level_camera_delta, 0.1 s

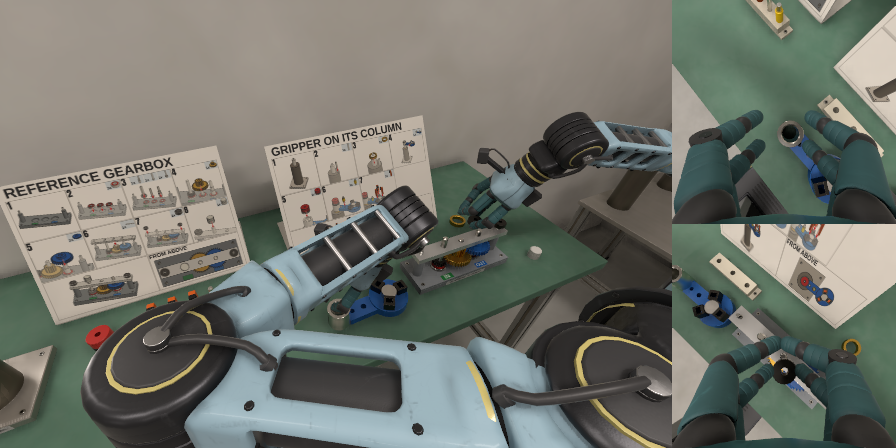R 275 424 510, -46 86 23, 43 -1 90, 0, tips 19 -9 127, 19 4 125, -19 19 130, -19 -18 130. L -17 462 350, -46 88 15, 32 0 95, 42, tips 19 29 131, 19 -29 131, -19 -29 131, -19 29 131. Base. Camera 588, -2 66 75, 100 3 0

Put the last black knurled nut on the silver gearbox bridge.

R448509460499489500500t500502499i500497498m500480492r500521491 L500500500500500500501t500500500i500500500m500500500r500500500 B500500500
